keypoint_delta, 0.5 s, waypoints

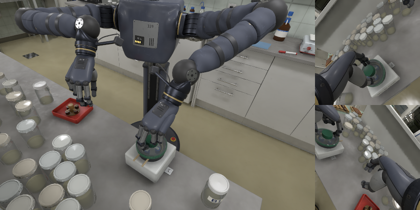R -204 367 473, 0 100 0, -10 0 -99, 35, tips 15 21 124, 24 72 125, 6 72 125, -10 41 66, -21 39 59. L 5 423 355, 0 100 0, 69 0 73, 46, tips 15 -16 124, 24 -77 125, 7 -77 125, -10 -41 66, -21 -39 59. Base. Camera 535, 3 63 78, 100 -5 0

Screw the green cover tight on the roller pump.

R500500500500500495501500504t500499500i500499500m500500500l500500500 L500501499450499513548500486t500500500i500500500m499500500r500500500l500500500 B500500500
